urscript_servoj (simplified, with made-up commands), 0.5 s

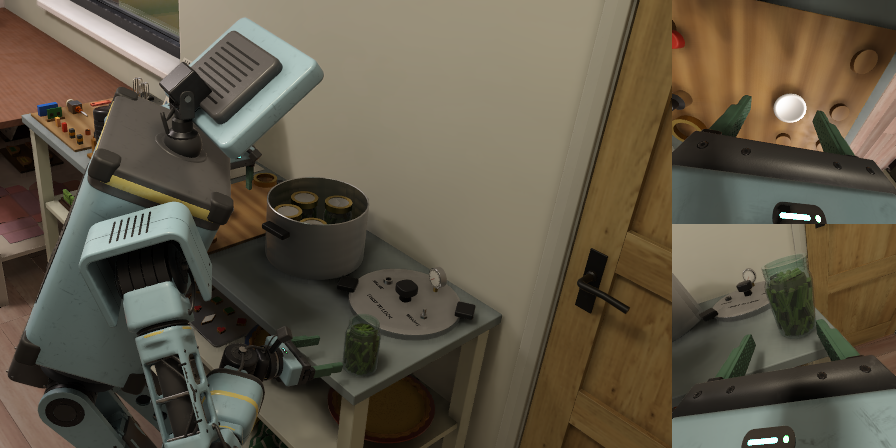R joints 41 44 -80 130 -52 -58 -95, 385 -78 51, 89 40 -20, 40 -91 -2, 86. L joints 132 126 -110 121 78 -92 -64, 201 585 101, 1 0 -100, -87 -48 -1, 87. Torso joints 436. Base. Camera 171 -1315 1082, 15 86 -49, 99 -13 7
right: servoj([0.7240, 0.7699, -1.3948, 2.2678, -0.9051, -1.0124, -1.6598])
right: rq_move(56)
left: servoj([2.3071, 2.1975, -1.9206, 2.1100, 1.3636, -1.5972, -1.1222])
left: rq_move(54)
set_torso([0.436])
set_base([0.000, 0.000, 0.0000])

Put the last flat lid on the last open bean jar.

right: servoj([0.7518, 0.7778, -1.3628, 2.2452, -0.8626, -1.0006, -1.6481])
right: rq_move(28)
left: servoj([2.2948, 2.2919, -1.9978, 2.0666, 1.2981, -1.5056, -1.0549])
set_base([0.000, 0.000, 0.0001])
